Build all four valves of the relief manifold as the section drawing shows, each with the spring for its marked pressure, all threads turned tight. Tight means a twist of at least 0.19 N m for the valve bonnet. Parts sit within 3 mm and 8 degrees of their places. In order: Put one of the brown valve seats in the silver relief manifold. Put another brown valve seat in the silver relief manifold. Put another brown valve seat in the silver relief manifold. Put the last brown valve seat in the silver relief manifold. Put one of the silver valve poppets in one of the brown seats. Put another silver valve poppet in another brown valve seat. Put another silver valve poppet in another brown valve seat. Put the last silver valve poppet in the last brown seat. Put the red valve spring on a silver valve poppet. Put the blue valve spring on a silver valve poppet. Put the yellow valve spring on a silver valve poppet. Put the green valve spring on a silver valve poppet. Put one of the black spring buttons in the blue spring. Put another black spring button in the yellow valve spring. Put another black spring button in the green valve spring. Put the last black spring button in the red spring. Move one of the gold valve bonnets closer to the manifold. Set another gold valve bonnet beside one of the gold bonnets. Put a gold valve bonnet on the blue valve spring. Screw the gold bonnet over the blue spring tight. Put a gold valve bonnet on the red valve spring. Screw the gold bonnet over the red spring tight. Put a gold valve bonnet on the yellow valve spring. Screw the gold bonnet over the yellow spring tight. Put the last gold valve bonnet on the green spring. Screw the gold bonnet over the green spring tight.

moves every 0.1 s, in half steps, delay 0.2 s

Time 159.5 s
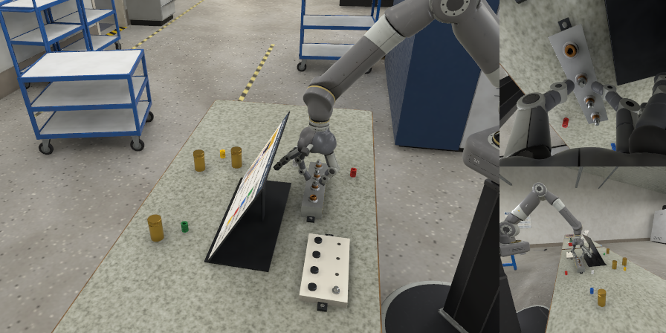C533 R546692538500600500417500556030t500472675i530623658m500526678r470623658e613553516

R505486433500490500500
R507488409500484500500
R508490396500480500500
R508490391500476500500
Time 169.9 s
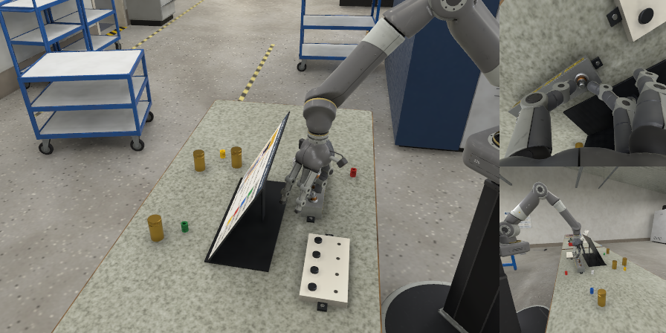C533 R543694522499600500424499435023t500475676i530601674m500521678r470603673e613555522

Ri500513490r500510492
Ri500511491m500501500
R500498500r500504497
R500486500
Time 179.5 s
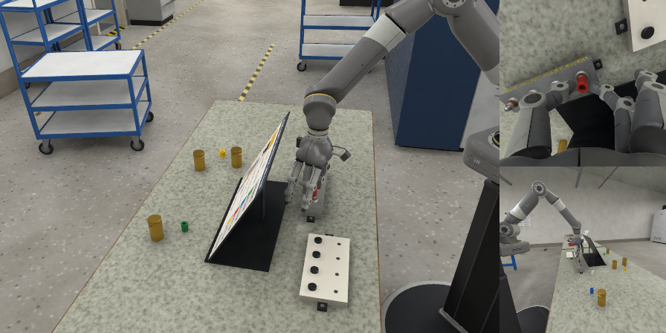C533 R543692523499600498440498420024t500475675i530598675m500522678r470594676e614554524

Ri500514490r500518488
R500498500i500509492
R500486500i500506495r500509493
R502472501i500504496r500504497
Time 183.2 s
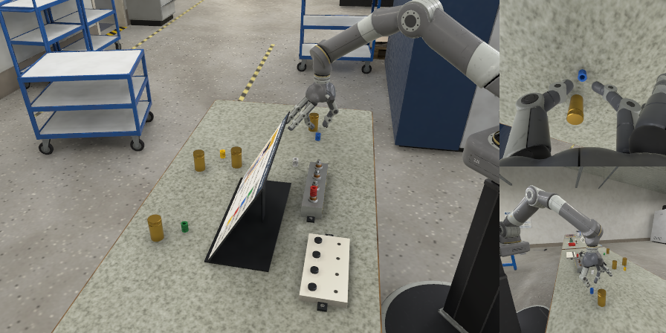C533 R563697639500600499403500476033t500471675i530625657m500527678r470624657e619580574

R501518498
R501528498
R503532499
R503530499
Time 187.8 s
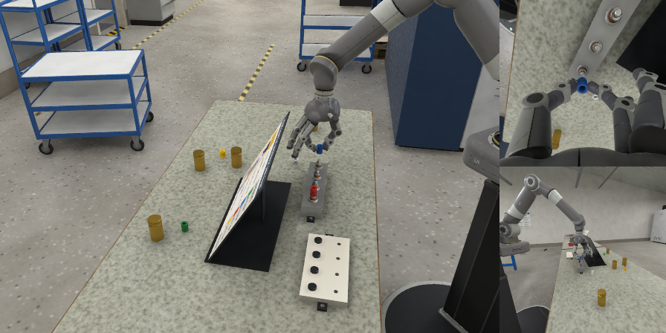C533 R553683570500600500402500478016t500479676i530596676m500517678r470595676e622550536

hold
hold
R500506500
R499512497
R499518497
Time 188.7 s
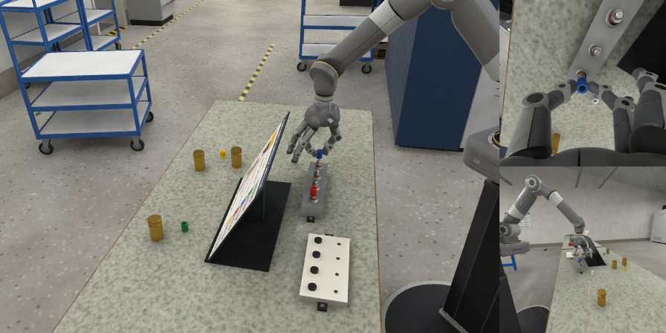C533 R554687569499600500402499478016t500479676i530596676m500517678r470595676e620551537

R500512500
R500512500
R500514500
R501510498
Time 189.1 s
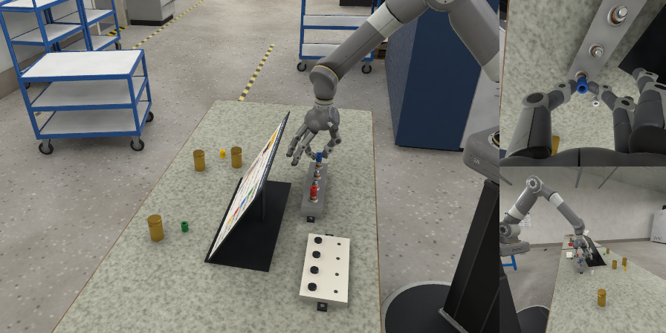C533 R553690569499600500402499478016t500479676i530596676m500517678r470595676e619553538

hold
hold
hold
Rt500506499m500491497
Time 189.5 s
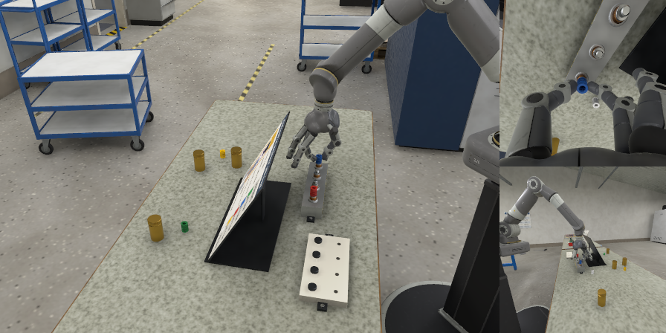C533 R553692569499600500402499478016t500479676i530596676m500517678r470595676e618554538

Rt500502499m500497499
Rt500499500m500501500
Rt500498500m500502500
Rt500497500m500503500
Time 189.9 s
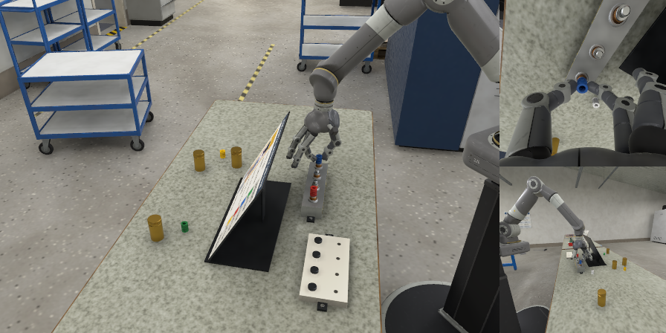C533 R553691569499600500402499478017t500478676i530596676m500518678r470595676e618554538

Rt500496500m500504500
Rt500493500i500514493m500507500r500514493
Rt500495500i500520489r500520489
Rt500497500i500522486r500522486
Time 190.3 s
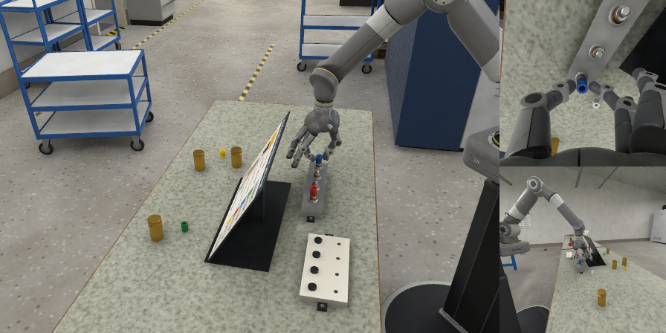C533 R553691569499600500402499478024t500475676i530596676m500522678r470595676e618554538

Ri500514490r500516489
R500498500i500510492r500512491
R500486500i500507494
R500472500r500504497
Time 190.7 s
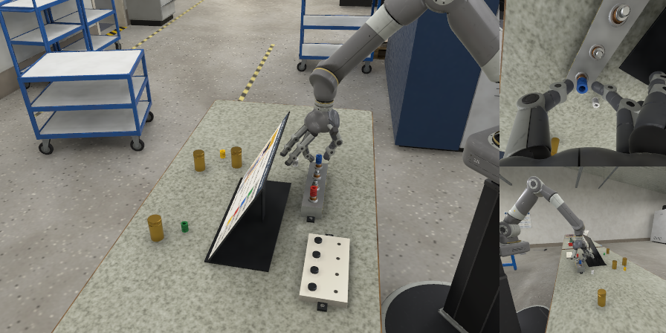C533 R553691569499600500402499478033t500471676i530619662m500527678r470619662e618554538

R500462500
R500458500
R500466500499500497500r500502498
R500478500r500502498
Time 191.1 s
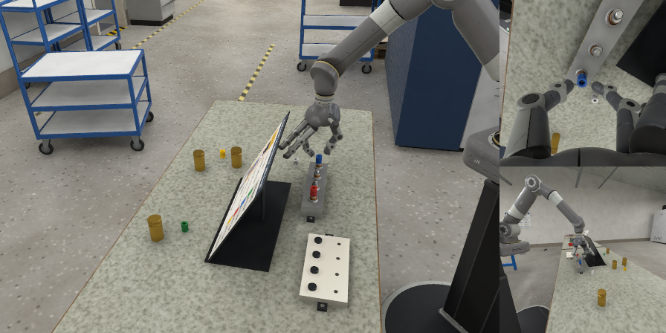C533 R553686569499600500402499478033t500471676i530624658m500527678r470623658e621551537

R500488500501500498500
R500492500
Rr500503497
hold
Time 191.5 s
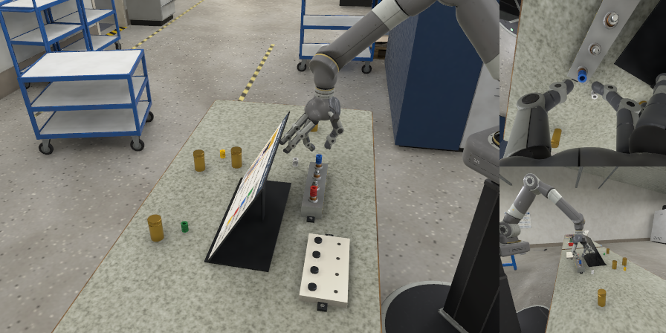C533 R554680569500600500402500478033t500471676i530624657m500527678r470623659e623549535

hold
B501500497
B505500490
B510500478
R499500502 B515500467
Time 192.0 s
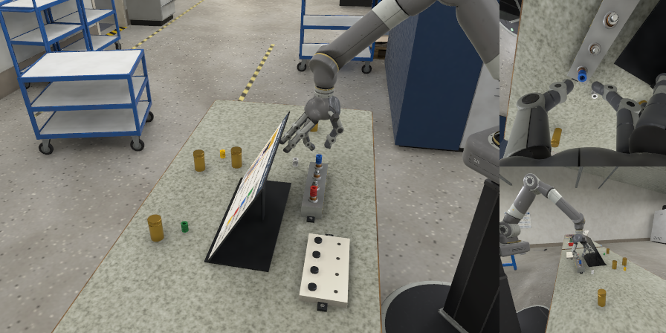C533 R553680569500600500402500478033t500471676i530624657m500527678r470623659e623549535

B520499456
B525499447
B529498440
R497502501 B532498433
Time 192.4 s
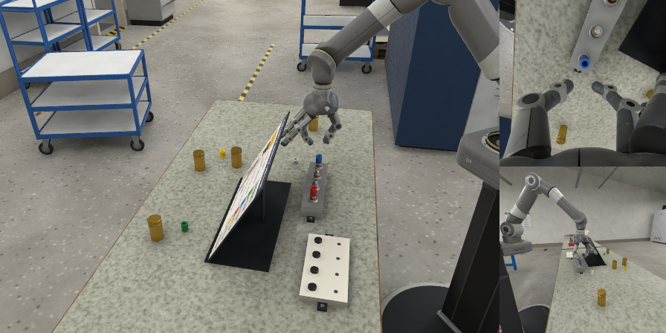C533 R553680580500600500401500487033t500471676i530624657m500527678r470623659e619549539

R501500503 B534498428
R502500501 B535498425
R502500501500502500500 B536497423
B536497423
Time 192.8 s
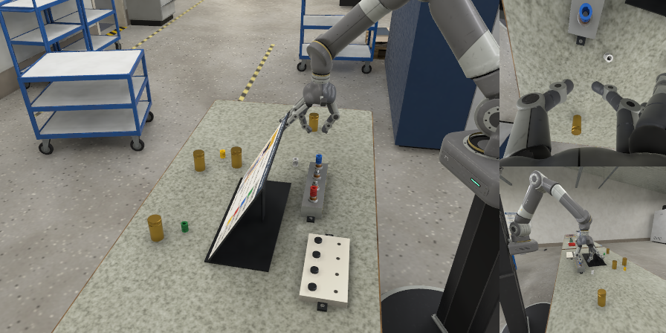C533 R555680602500600500400500508033t500471676i530624657m500527678r470623659e611549548

B535497427
B534498431
B531498436
B528498441
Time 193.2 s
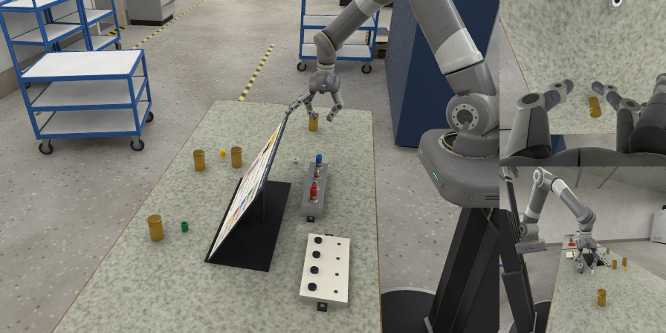C533 R563680623500600500404500529033t500471676i530624657m500527678r470623659e606549561

B524498449
R501500498 B520499459
R499500497 B515499470
B510499480
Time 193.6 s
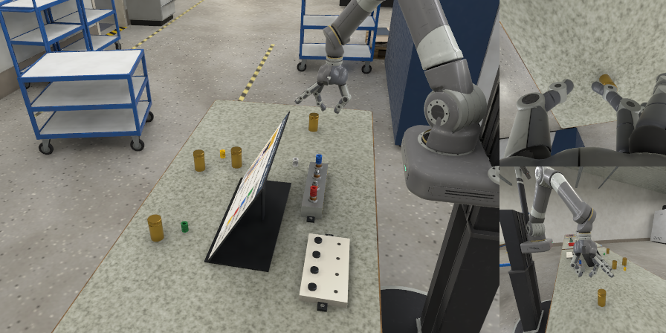C533 R574680643500600500413500549033t500471676i530624657m500527678r470623659e603549572

R498498499500498500500 B504499490
hold
hold
hold
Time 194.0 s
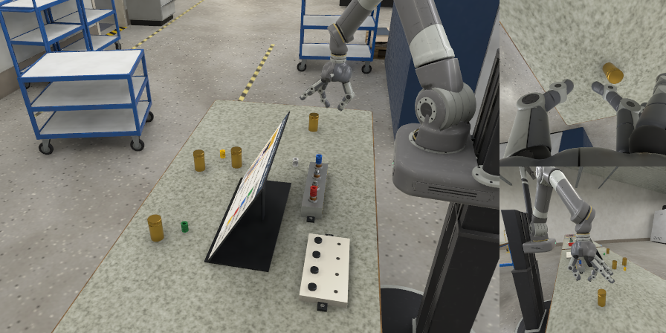C533 R578680649500600500416500554033t500471676i530624657m500527678r470623659e603549575

hold
R486498496 B500500500
R468494488
R442492480500498500500
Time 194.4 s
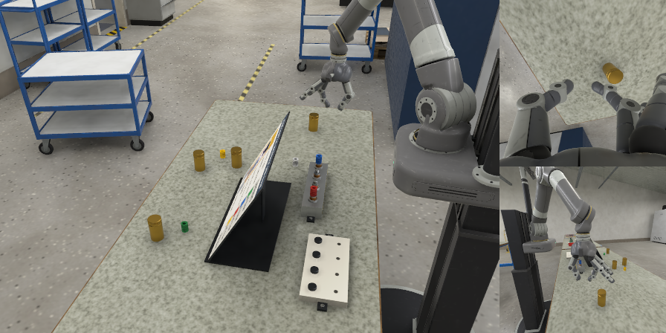C533 R578680648500600500416500554033t500471676i530624657m500527678r470623659e603549575

R423492473500494500500
R410490468500492500500
R400490464500492500500
R396494464500492500500
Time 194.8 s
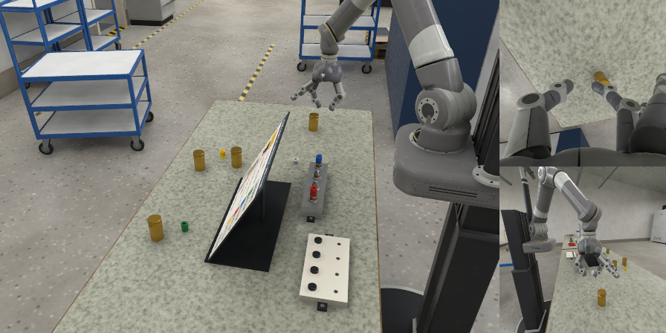C533 R569679645500600500415500553033t500471676i530624657m500527678r470623659e598549573

R396500464500490500500
R395504466500490500500
R396506464500490500500
R396510464500488500500
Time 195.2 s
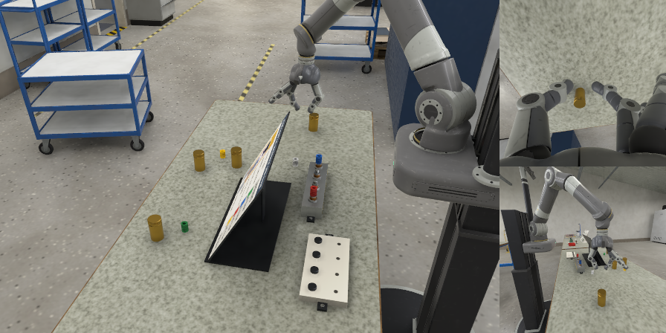C533 R544677636500600500411500546033t500471676i530624657m500527678r470623659e589551570

R398512465502488501500
R398512465501488503500
R399514463499488502500
R399516463500490500500
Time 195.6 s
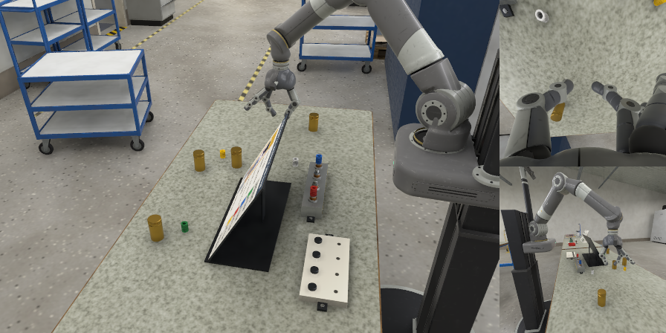C533 R521679628501600500408501539033t500471676i530624657m500527678r470623659e578557569

R396516464502490501500
R396516464501490503500
R399518466501490503500
R401524467502490501500
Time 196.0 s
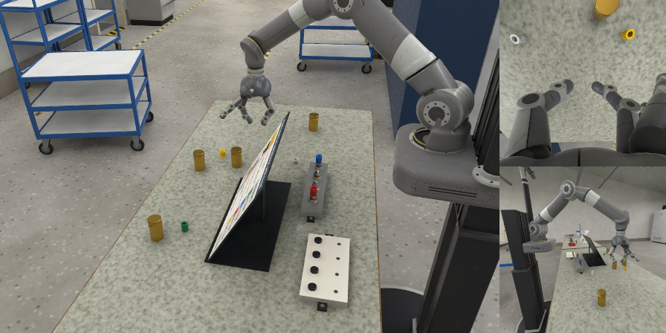C533 R498683620501600500405501531033t500471676i530624657m500527678r470623659e566566567

R407532468500492500500
R426538475499494502500
R449538484501496503500
R473532491
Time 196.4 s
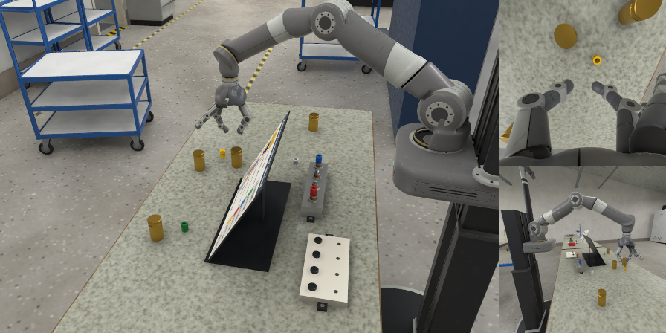C533 R478687613501600500403501525033t500471676i530624657m500527678r470623659e553581565

R489524496
R497516501
R499508502
hold
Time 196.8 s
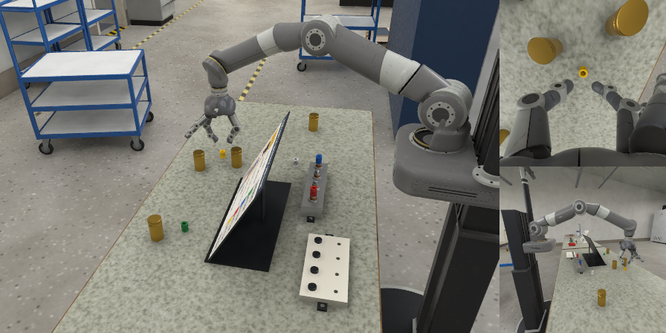C533 R468695609501600500403501522033t500471676i530624657m500527678r470623659e548589565

hold
hold
hold
R500510496
R500518493
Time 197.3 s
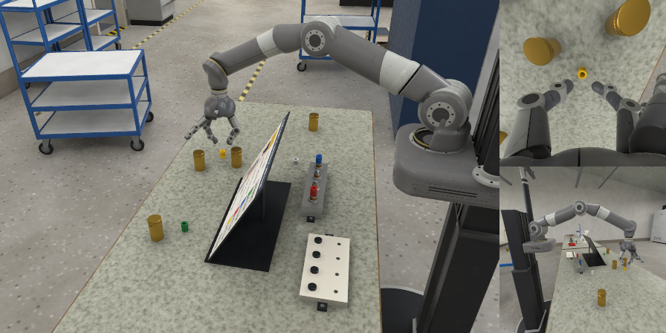C533 R468696610500600500403500522033t500471676i530624657m500527678r470623659e548590565

R500528493
R500532493
R500532493
R499528497
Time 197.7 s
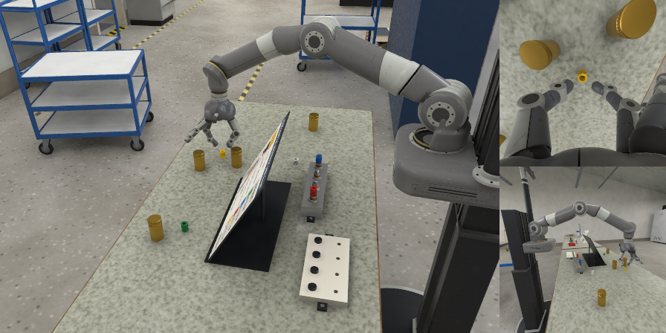C533 R468700609500600500403500522033t500471676i530624657m500527678r470623659e547591565

R500522500
R500514500
R500508500
R500504500
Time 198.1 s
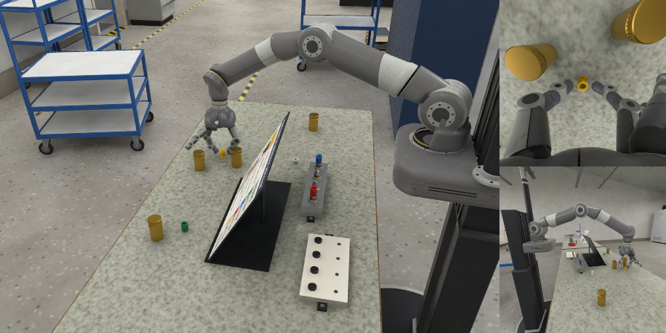C533 R468706608500600500403500522033t500471676i530624657m500527678r470623659e546594565

hold
hold
Rt500505500m500495500r500502498
hold
Rt500505500m500495500
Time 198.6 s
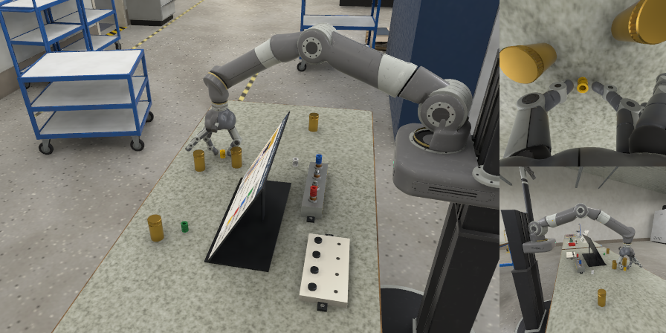C533 R468708608500600500403500522033t500471676i530624657m500527678r470623659e546595565

Rt500505500m500495500
Rt500505500m500495500
Rt500505500m500495500
Rt500502500m500498500
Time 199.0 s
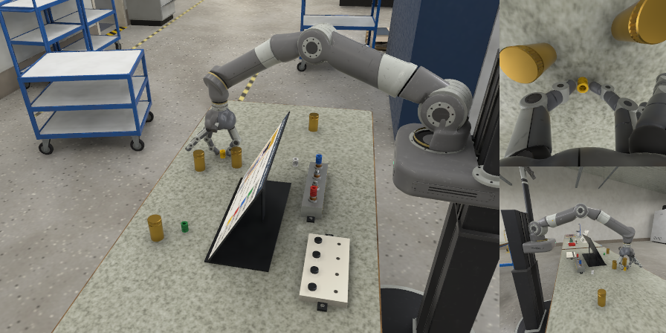C533 R468708608500600500403500522022t500476676i530624657m500521678r470622660e546595565

Rt500503499i500499501m500495498
Rt500505498i500494505m500491496r500499500
Rt500508497i500493506m500487495r500495504
R500498500i500492506r500492506
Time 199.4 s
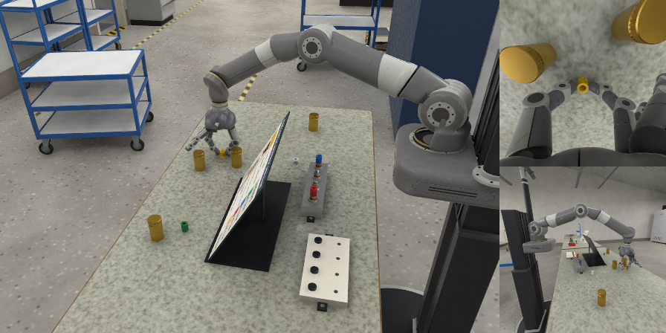C533 R468708608500600500403500522018t500478676i530624657m500519679r470622660e546595565

R502488501t500508497i500492506r500494505
R505474499i500492506r500496503
R524458495i500492505r500498501
R546446492500498500500i500492505
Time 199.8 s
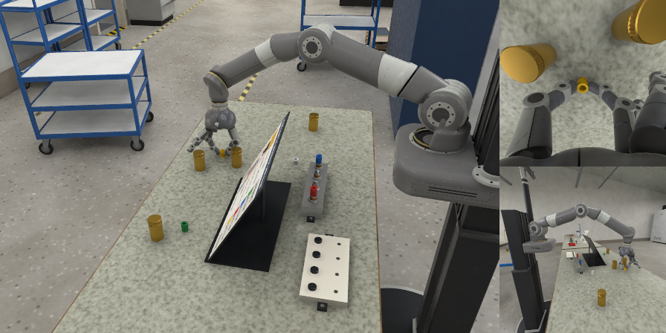C533 R468707608500600500403500522016t500479676i530617663m500518678r470612668e546594565

R566440490i500492505
R583444486i500492505r500496502
R592450485498498499500i500492505r500494503
R598456483i500493504r500494503
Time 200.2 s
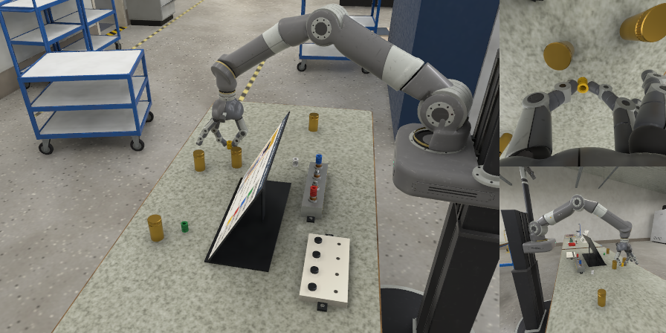C533 R475697607499600500402499521016t500479676i530607670m500518678r470608670e553579564

R600462484499498497500r500494503
R599466482499498497500r500494503
R600470480499498497500
R601474478i500499500r500495502
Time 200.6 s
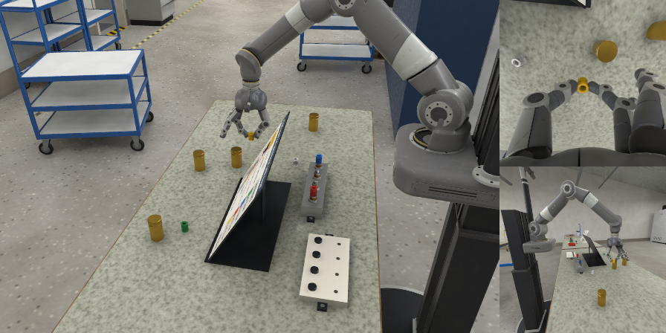C533 R498686603499600501402499520016t500479676i530598675m500518678r470602673e567559560

R602478477
R600480473
R597482465i500498501r500499501
R595484456
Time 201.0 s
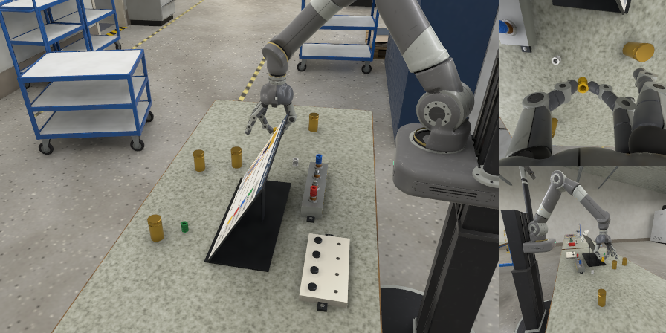C533 R518681599499600501402499519016t500479676i530597676m500518678r470596676e582546555

R589490443
R577496432
R558502418
R539508407
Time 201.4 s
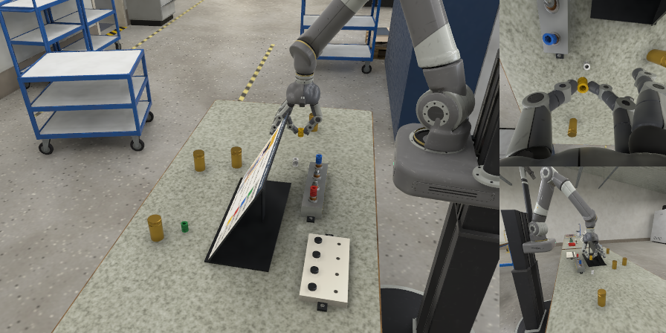C533 R542677589499600501402499519016t500479676i530595676m500518678r470595677e596536546

R520514403
R505516405
R497516422
R494514443
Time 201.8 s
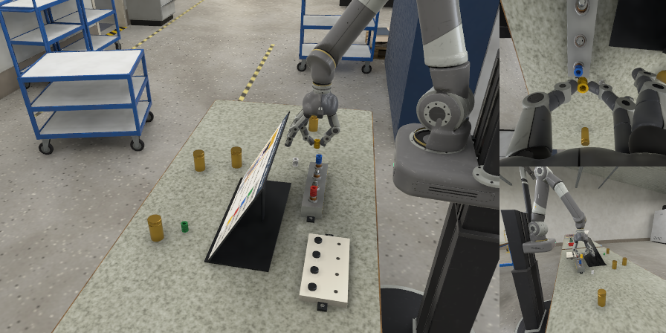C533 R552678569499600501402499519016t500479676i530595677m500518678r470595677e604532536

R495512462
R493508477
R495506488
R499504495
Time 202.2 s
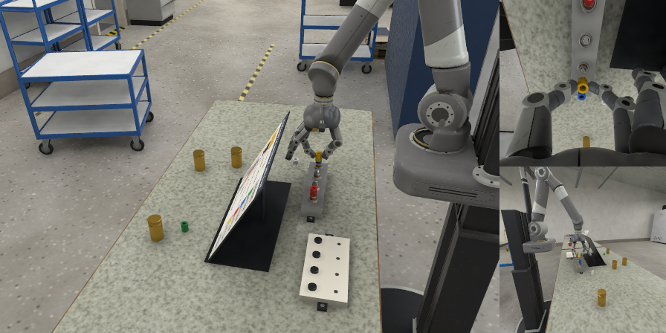C533 R551681556500600501402500519016t500479676i530595677m500518678r470595677e603531532

hold
hold
R500500500
hold
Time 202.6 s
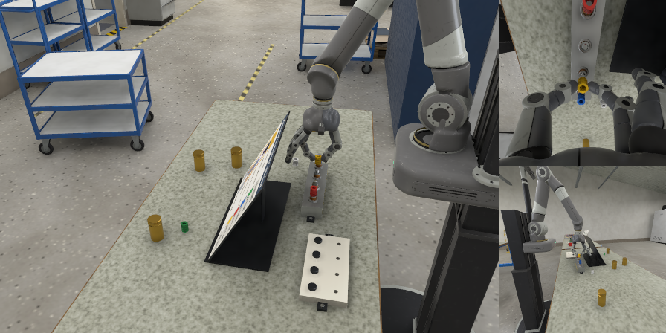C533 R550682554500600500402500519016t500479676i530595677m500518678r470595677e602532532

R500502500
R500506500
R500512500499500502500
R500520500
R501522498
R498518499
